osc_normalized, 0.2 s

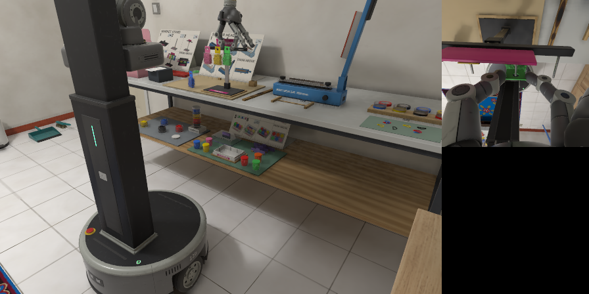R 558 -120 1029, -9 3 -100, -10 -99 -3, 32, tips 0 -28 176, 30 127 155, 0 27 179, -30 126 155. Base. Camera -726 -960 1211, 74 51 -43, 56 -83 -2

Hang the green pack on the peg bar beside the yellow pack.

[0.080, -0.009, -0.016, -0.014, -0.002, -0.001, 0.78, 0.000, 0.000, 0.000, 0.000, 0.000, 0.000, 0.000, 0.000, 0.000, 0.000, 0.000, 0.000, 0.000, 0.000, 0.000]
